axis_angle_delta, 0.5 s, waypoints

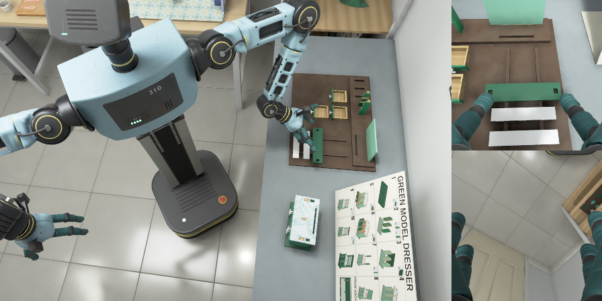R 314 -355 438, 0 0 -100, 0 100 0, 112, tips 19 -66 131, 19 66 131, -19 66 131, -19 -66 131. L 273 500 160, 47 64 -61, 81 -59 0, 112, tips 19 92 115, 19 -92 115, -19 -43 131, -19 43 131. Base. Camera 674 15 1261, -40 13 -91, 46 88 -7

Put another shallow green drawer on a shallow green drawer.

right position: 0.0 0.0 0.0; rotation: -0.88 -0.47 -0.04 0.1
left position: -11.0 12.9 -6.7; rotation: -0.61 0.46 0.64 3.0; thumb: 0.0 -0.1 0.1; index: 0.0 0.0 0.0; middle: 0.0 0.0 0.0; ring: 0.0 -0.1 0.1
base: 0.0 0.0 0.0
